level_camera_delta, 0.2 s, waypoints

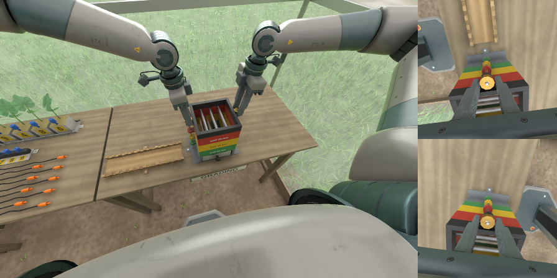R 124 417 440, -13 99 -4, 25 0 -97, 35. L -83 418 387, 13 99 4, -25 0 97, 35. Base. Camera 658, 0 82 57, 100 0 0

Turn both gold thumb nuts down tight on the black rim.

R523500499500500501500 L476500501500500500500 B500500500
